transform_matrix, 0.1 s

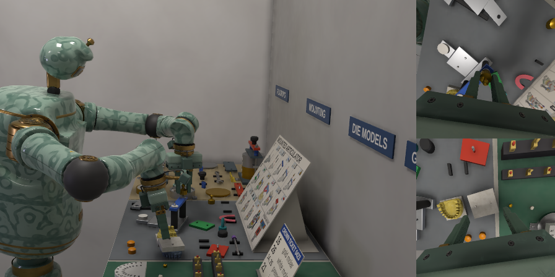R 418 -220 932, 20 3 -98, 15 -99 0, 73. L 476 48 962, 0 1 -100, 97 25 0, 24. Base. Camera 441 -1476 1426, 7 98 -19, 100 -7 3
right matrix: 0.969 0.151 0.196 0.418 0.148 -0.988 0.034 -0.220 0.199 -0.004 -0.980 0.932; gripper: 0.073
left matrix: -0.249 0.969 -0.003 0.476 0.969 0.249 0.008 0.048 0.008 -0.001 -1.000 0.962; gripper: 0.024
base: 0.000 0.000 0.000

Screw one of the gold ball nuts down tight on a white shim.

left matrix: -0.248 0.969 -0.003 0.476 0.969 0.248 0.007 0.048 0.007 -0.001 -1.000 0.957; gripper: 0.013
